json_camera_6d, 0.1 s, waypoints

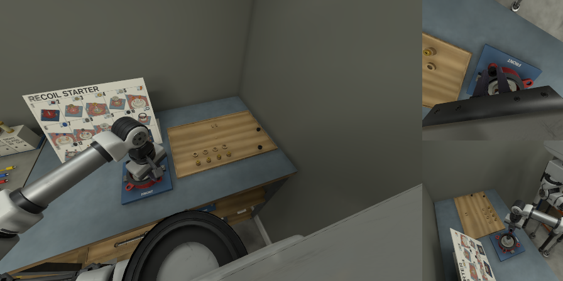R -197 124 539, 0 64 76, -55 64 -53, 18. Base. Camera 573, 0 -65 -76
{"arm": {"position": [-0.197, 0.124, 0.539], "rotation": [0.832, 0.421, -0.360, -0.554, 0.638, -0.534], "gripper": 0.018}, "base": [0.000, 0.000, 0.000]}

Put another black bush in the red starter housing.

{"arm": {"position": [-0.198, 0.128, 0.545], "rotation": [0.832, 0.421, -0.360, -0.554, 0.639, -0.534], "gripper": 0.009}, "base": [0.000, 0.000, 0.000]}
